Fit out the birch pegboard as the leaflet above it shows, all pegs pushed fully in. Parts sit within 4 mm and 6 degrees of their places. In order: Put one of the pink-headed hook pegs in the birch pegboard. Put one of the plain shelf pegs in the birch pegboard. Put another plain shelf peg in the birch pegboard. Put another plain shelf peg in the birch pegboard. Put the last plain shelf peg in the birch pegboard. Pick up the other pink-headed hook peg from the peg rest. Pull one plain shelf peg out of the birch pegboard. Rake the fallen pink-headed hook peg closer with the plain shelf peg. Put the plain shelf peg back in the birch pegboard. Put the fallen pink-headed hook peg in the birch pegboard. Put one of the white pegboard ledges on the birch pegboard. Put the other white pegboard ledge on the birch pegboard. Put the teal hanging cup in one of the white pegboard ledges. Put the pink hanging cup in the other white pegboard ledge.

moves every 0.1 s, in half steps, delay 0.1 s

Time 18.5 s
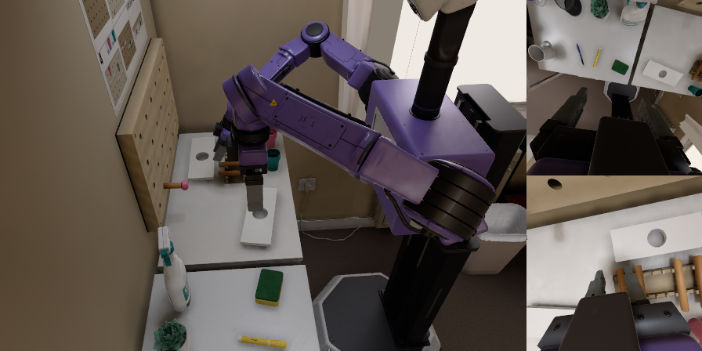C543 R458718512458591497493500600037e543634558 L494638385500600500493500600094e560595335

R561556567
R545544552
R534532538500502500500
R519518523
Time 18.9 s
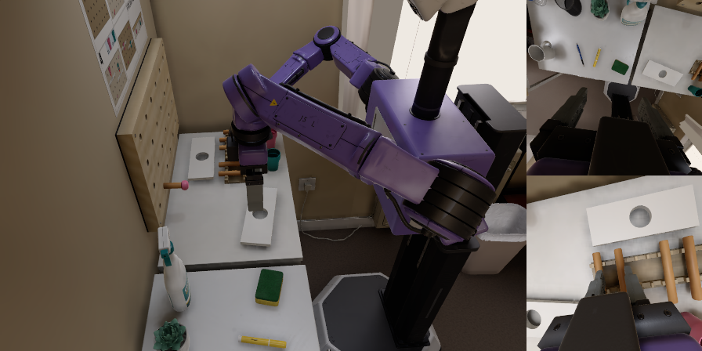C543 R468728523458591497493500600037e555641565 L494638385500600500493500600094e560595335

hold
hold
hold
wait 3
R500514498
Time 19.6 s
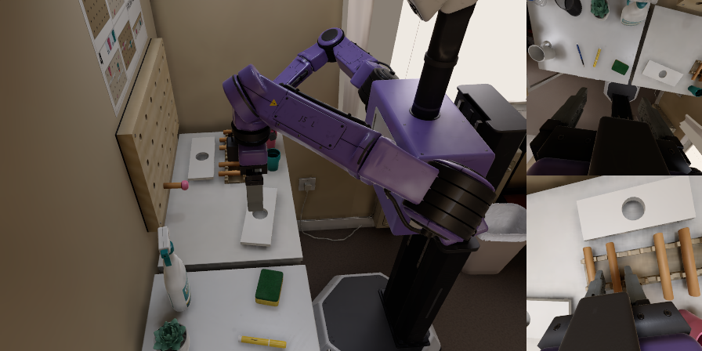C543 R471730526458591497494500600037e558643567 L494638385500600500493500600094e560595335

R500528496
R502546496
R502552498
R502548498
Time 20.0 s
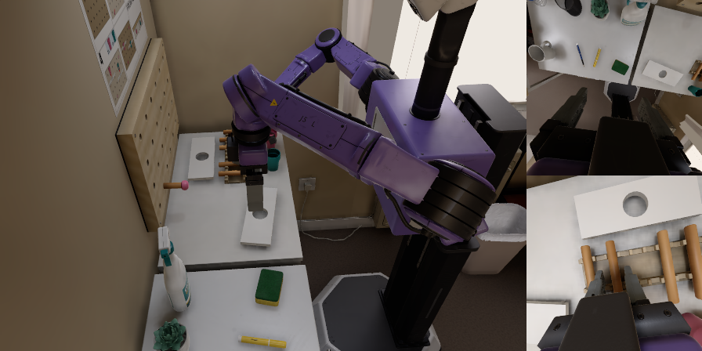C543 R471735526458591497494500600037e556642566 L494638385500600500493500600094e560595335

R502540498
hold
R500512500
hold
